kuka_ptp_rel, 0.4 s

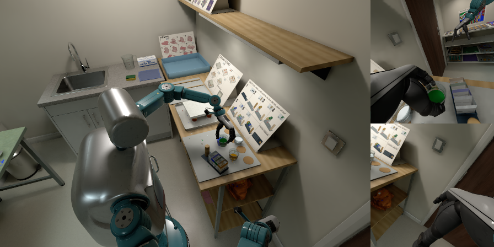R joints 105 73 -110 114 70 -42 55, 495 -293 1026, -1 28 -96, 100 2 0, 71, tips 15 -12 123, 16 105 124, 6 43 74. L joints 97 44 -99 77 129 -54 -22, 539 164 1047, -30 -28 -91, -67 74 -1, 49, tips 15 -14 124, 21 -77 125, 4 -77 125. Torso joints 354. Base. Camera 183 -503 1832, 16 73 -66, 96 -26 -6

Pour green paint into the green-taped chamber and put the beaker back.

R: GRIP(70.7)
L: PTP_REL {A1 2.10, A2 -5.08, A3 -1.44, A4 3.58, A5 -6.90, A6 3.62, A7 5.23}
L: GRIP(34.0)
